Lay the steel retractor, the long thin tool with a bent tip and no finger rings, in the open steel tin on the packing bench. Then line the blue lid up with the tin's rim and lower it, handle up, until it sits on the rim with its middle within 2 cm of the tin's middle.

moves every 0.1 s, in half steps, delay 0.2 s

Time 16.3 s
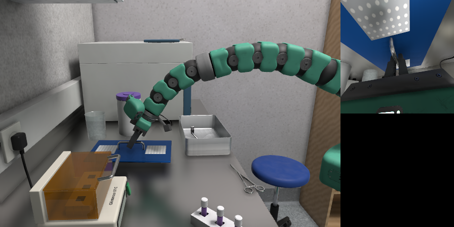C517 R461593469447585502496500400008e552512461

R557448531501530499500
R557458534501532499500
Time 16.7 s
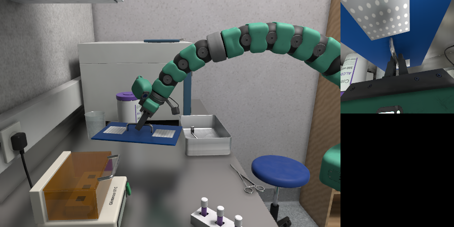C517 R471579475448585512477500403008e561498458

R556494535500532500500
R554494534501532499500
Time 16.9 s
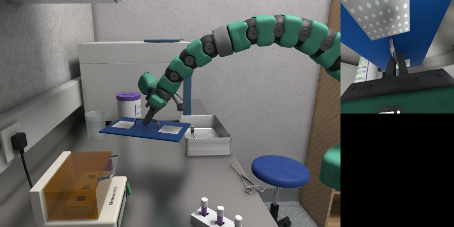C517 R477577479450585518466500406008e564494457

R554496534501530499500
R557500534501532499500
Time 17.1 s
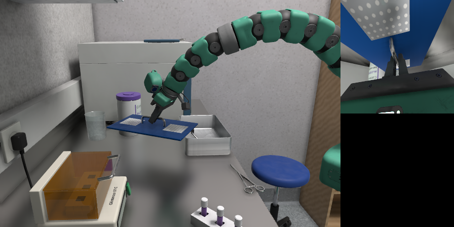C517 R483576483452584524455499411008e567492455

R557498534500532497500
R555494531500530500500
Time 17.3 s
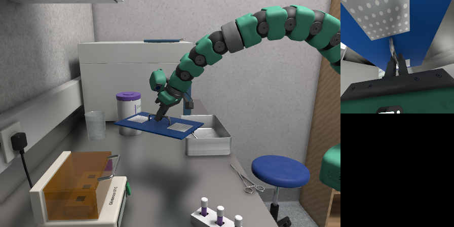C517 R489577487455585529445500417008e569491453

R556496532500530500500
R556498532500532497500
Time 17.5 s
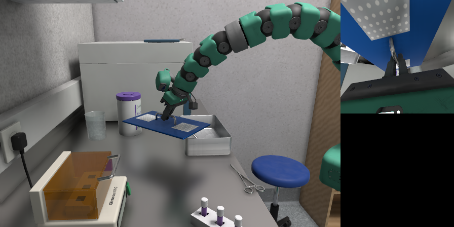C517 R495576490459585534435500424008e572490451

R556498532501532499500
R555494531501532499500
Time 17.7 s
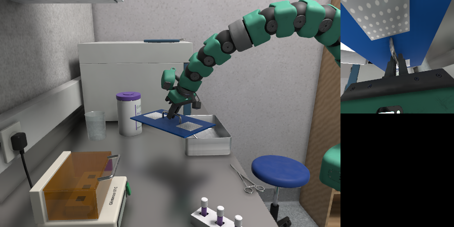C517 R501576494464585539427500432008e574489450

R555492531501532499500
R555494531500530500500
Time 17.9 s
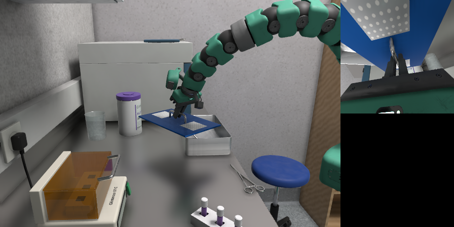C517 R507577498469585543419500441008e575489449

R559496532500530500500
R560498531501532499500
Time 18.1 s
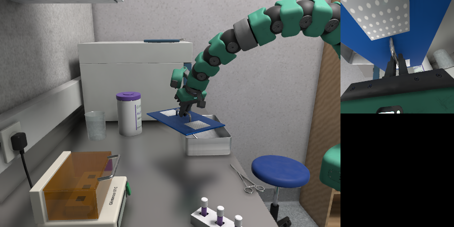C517 R513576501474585547413500452008e577489448

R559498532501532499500
R557498531501532499500
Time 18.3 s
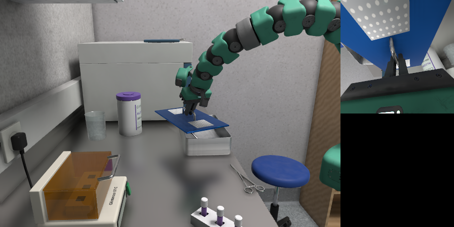C517 R519576505479585549408500462008e578489448

R545506524500530500500
R531514515500526500500
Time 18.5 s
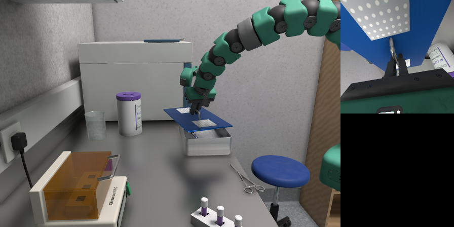C517 R526576508486585551404500473008e579489448

R518516507501520499500
R508512503501514499500
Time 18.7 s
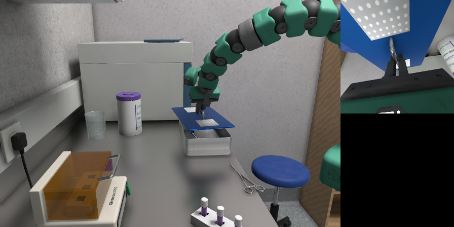C517 R530578511491585553401500484008e579490449

R503506500500508500500
hold
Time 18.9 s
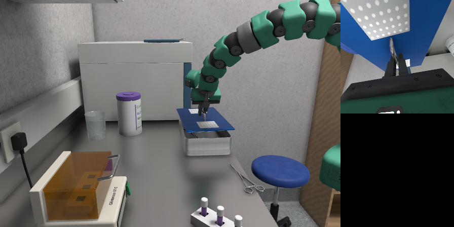C517 R532580511496584554400500491008e577493449

hold
hold
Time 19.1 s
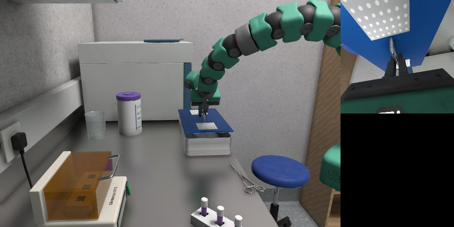C517 R532581512497584553400500494008e577493449

R503506500499500501500
R503516500
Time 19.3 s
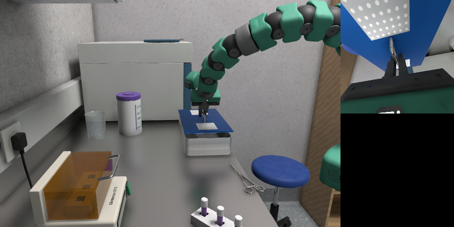C517 R532581512497584553400500494008e577493449

R503518500
R500516500
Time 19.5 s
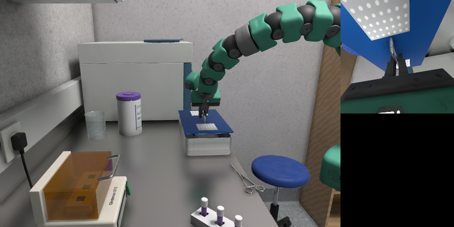C517 R532583512496585553400500494008e577494449

R500512500
R501510499
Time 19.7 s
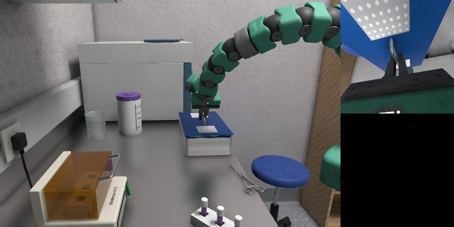C517 R532585512496585553400499494008e576495450

R501504499
R501500499
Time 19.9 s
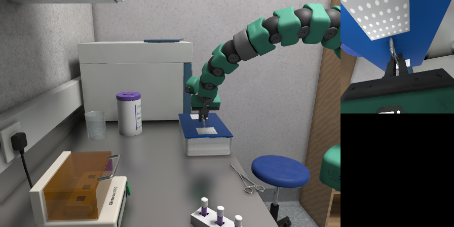C517 R532586512496585553400499494008e576496450

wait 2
R501498499
R501498499499500499540
R500498500499500499540
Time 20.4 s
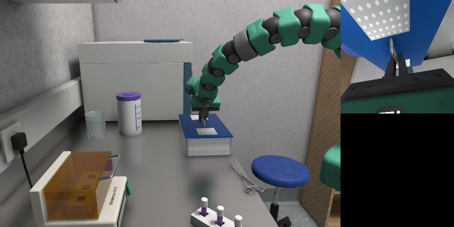C517 R532586512496585553400499494008e576496450

R501498501499500501540
R501498499499500501519
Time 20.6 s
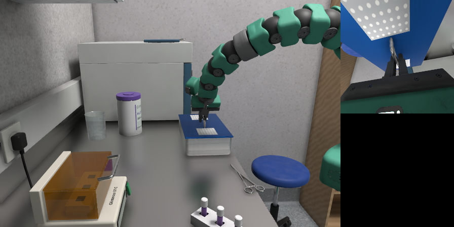C517 R532586512497585552400500494031e576496450

R501494499500500500500
R500482494
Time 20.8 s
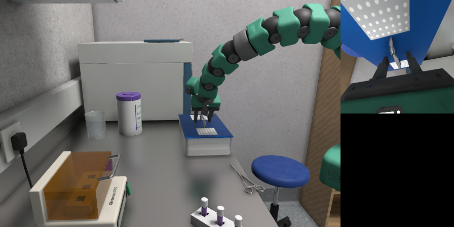C517 R532586512496585552400499494050e576496450

R502466493e507474496
R502446487
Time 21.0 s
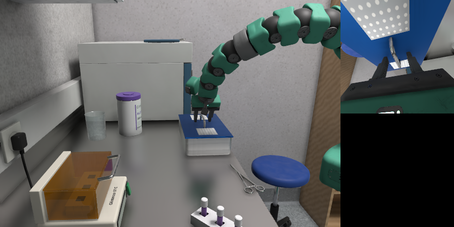C517 R532585512496585552400499494050e576495450

R500434483
R500426480
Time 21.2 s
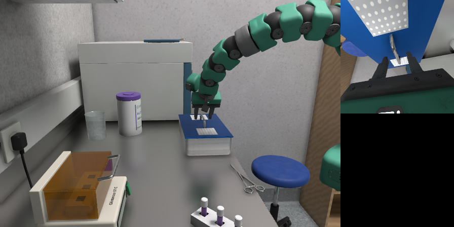C517 R532580510496585552400499494050e578491449

R503430483
R502444487
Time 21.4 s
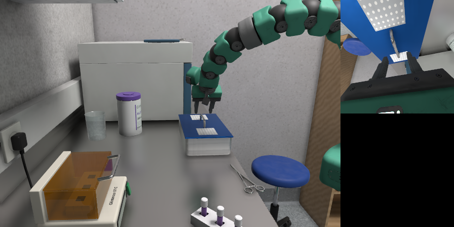C517 R532572508496585552400499494050e580486447

R499462490
R500480494
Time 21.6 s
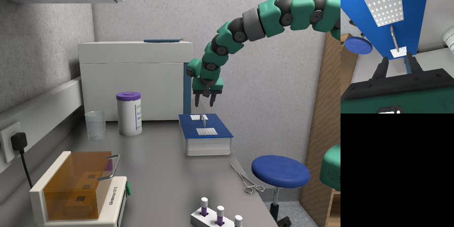C517 R533566507496585552400499493050e582482446

hold
hold
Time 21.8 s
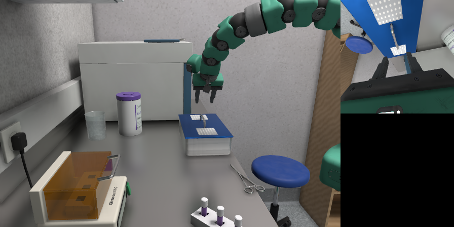C517 R533563506496585552400499494050e583481446

hold
hold
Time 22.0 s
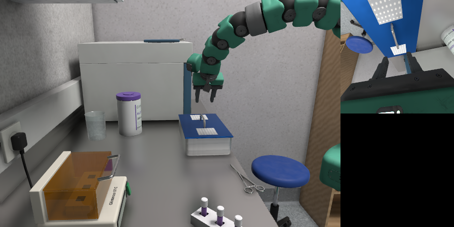C517 R533563506496585552400499494050e583481446

hold
hold
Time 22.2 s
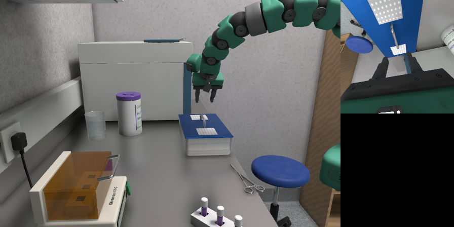C517 R533563506496585552400499494050e583481446

hold
hold
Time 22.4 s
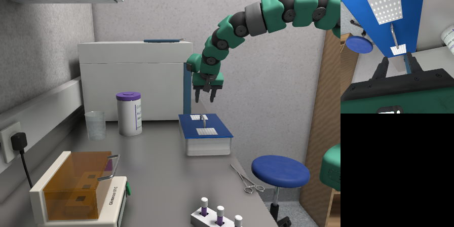C517 R533563506496585552400499494050e583481446

hold
hold
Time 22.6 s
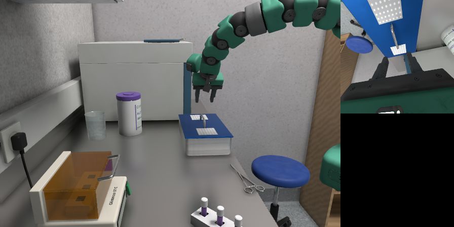C517 R533563506496585552400499494050e583481446

done
